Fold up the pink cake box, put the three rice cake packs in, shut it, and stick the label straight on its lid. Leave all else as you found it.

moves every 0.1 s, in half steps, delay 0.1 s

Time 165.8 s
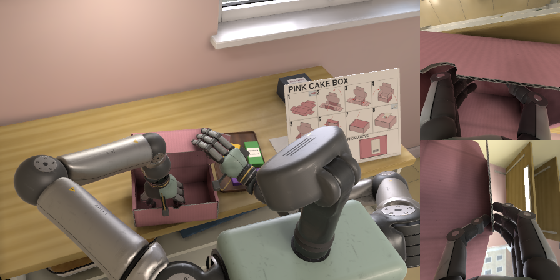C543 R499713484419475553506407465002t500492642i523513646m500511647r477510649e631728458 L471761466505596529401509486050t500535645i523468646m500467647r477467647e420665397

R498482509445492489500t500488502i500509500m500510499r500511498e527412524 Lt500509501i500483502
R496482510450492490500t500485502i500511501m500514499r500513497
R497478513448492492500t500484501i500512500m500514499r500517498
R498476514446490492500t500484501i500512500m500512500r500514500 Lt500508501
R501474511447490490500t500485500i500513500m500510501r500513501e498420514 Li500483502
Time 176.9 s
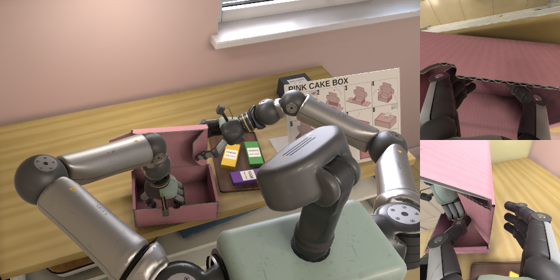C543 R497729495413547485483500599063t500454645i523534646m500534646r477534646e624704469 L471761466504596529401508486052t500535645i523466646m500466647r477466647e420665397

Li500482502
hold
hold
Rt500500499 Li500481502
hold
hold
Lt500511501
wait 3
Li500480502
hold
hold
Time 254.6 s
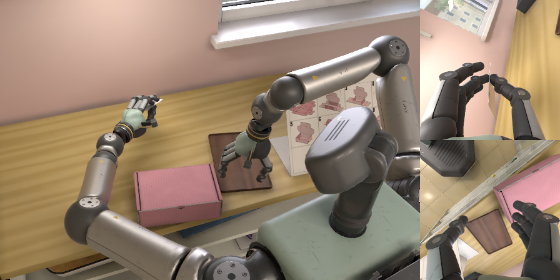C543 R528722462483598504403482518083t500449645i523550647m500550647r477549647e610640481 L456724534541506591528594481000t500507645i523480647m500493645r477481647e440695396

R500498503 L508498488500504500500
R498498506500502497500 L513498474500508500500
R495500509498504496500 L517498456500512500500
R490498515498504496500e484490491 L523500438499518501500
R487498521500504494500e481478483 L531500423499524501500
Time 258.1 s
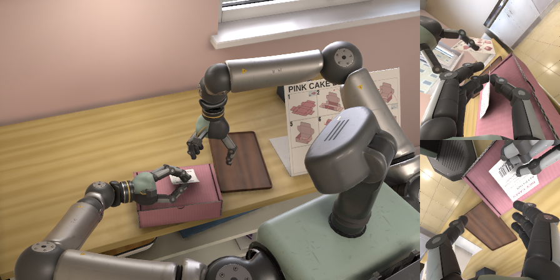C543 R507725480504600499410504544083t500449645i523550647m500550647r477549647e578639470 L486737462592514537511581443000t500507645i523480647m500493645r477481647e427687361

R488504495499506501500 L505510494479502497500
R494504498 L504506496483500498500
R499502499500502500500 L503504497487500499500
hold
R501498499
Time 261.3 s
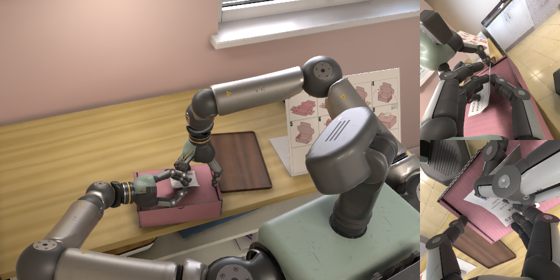C543 R498743476501600499410502544083t500449645i523549646m500549646r477549647e569649471 L486739461593518534512571430000t500507645i523480647m500493645r477481647e428687362

hold
Rr500502500 Lt500498497m500496499
Ri500502501 Lt500498496
Rm500502501 Lt500499496
Lm500496499
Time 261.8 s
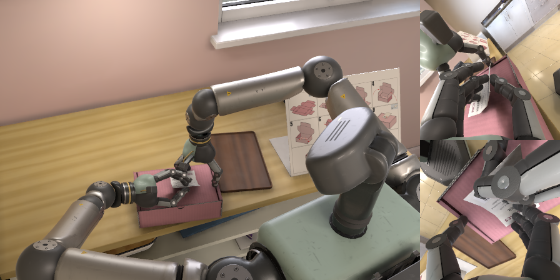C543 R498743476501600499410501544083t500449645i523549646m500549646r477549646e569650471 L487739461593518533512571430000t500506643i523480647m500490644r477481647e428687362

Lt500500499m500496500
Ri500501500 Lt500500501m500495500
Rm500502500 Lt500498501m500494501
Lt500495500m500494501
Lt500493500m500494501
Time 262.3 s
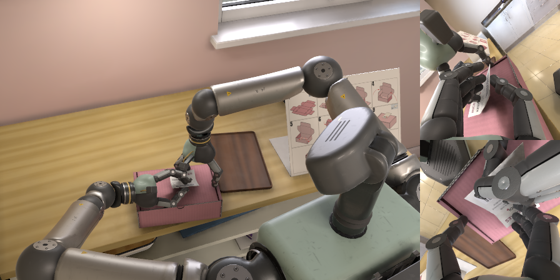C543 R498743476501600499410501544083t500449645i523550647m500549647r477550646e569650471 L486739461593518534512571430004t500506642i523480647m500485644r477481647e428687362

hold
Lt500497501
Ri500501499 Lt500504503
Lt500511504
Lt500510503
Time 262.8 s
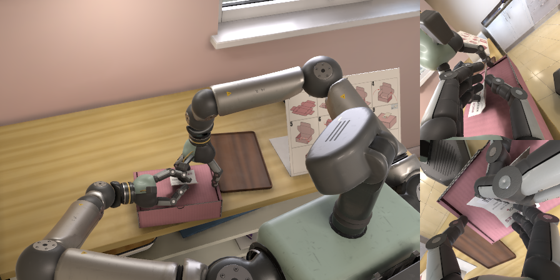C543 R498743476501600500410501544083t500449645i523550647m500549646r477550646e569650471 L486739461592518534512571430004t500500643i523480647m500479645r477481647e428687362

Rm500502501 Lt500507501
Ri500499501 Lt500505499
Lt500503497
Lt500500496
L503498497t500496496
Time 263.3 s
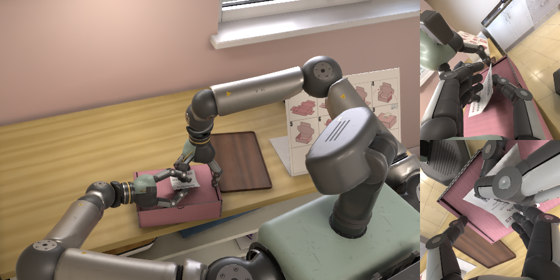C543 R498743476501600500410501544083t500449645i523550647m500550646r477550646e569650471 L486739461593518534512571430014t500510644i523480647m500479645r477481647e428687362

L501498493t500492497
Ri500499500 L499498489t500492499
L499498486
Rm500499501 L500498484
L502498483t500497499
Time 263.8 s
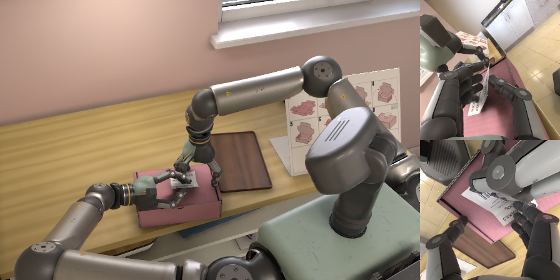C543 R498743476501600500410501544086t500449645i523550647m500552647r477549646e569649471 L486739459593518534512571430007t500504641i523480647m500479645r477481647e427687360

L502498480
Rm500497500 L500498479
L496498478
Rm500497500 L491496474t500499500
Rm500497500 L484494467e498508466
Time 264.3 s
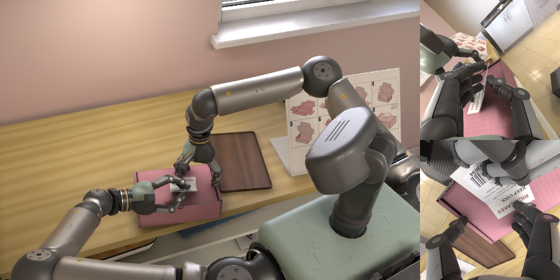C543 R498743476501600499410501544085t500449645i523549647m500551647r477550646e569650471 L486739454592518534512571430005t500501640i523480647m500479645r477481647e427686355

Ri500501500 L479494466e499512465
Rm500499500 L481496470
Rr500500501 L487496481
L495498493
hold
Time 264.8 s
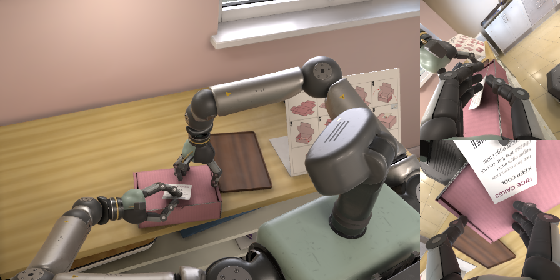C543 R498743475501600500410501544084t500449645i523550647m500550647r477550646e569650471 L481738446592518534512571430004t500501641i523480647m500479645r477480647e427687347

hold
hold
hold
Rm500498500
Rr500499501 L501500501
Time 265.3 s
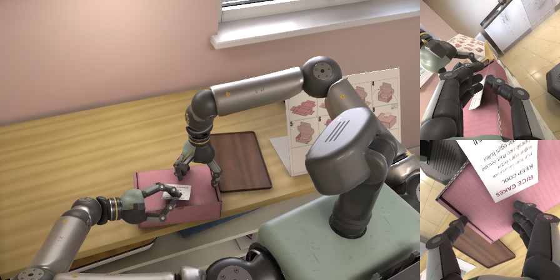C543 R498743475501600500410501544084t500449645i523550647m500550647r477550646e569650471 L480738446593518534512571430004t500501641i523480647m500479645r477480647e427687347

hold
hold
hold
R507494501 L503490503504502501500t500522505i500502500m500503502r500502500
R507480501 L503480503511504502500t500528505i500499500m500501502r500501500
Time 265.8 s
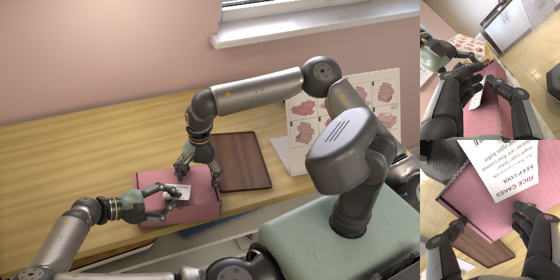C543 R498743475501600500410501544083t500449645i523550647m500549646r477550646e569650471 L480738446593518534512571430004t500501641i523480647m500479645r477480647e427687347

R508462499m500501500 L504470504517504505500t500529504i500499500r500499500
R514450496e508470485 L506464505522506506500t500522501i500499500r500499500
R530444497500502500500r500500499 L507464507524504506500
R545442500500504500500 L508472509523502504500t500507500
R557442502499504499500e548460503 L510482516519500503500t500501500
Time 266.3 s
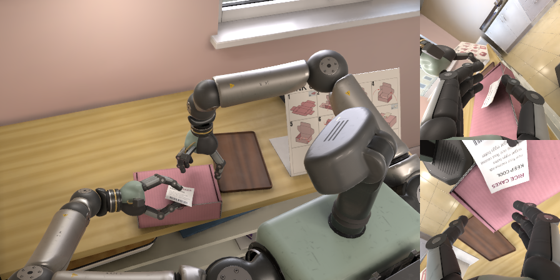C543 R501733475503600499411503545083t500449645i523550647m500549647r477549647e573643469 L481731448593516532506582442035t500532645i523480647m500480647r477480647e427685347

R560448502499504499500e551454494 L510490528514498502500t500497500
R550460501500504500500e542462492 L512494538514498502500t500494500
R535472499 L513494543514498502500t500492500
R518486500 L513496546514496502500t500491500
L513496543513496501500t500492499
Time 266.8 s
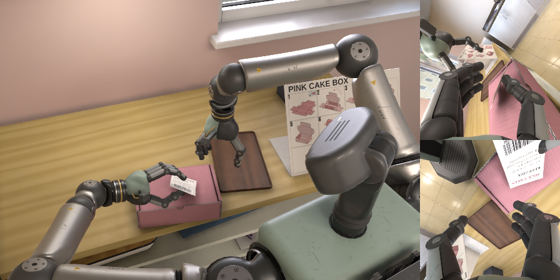C543 R514721476502600499412503547083t500449645i523550647m500549647r477549646e586633469 L483728456593513535505590456032t500530645i523480647m500480647r477480647e427686353

L509498535508496499500t500493499
L507498522504498501500t500494499
L506498511
L506496502501498501500t500497500
L504498498t500498500
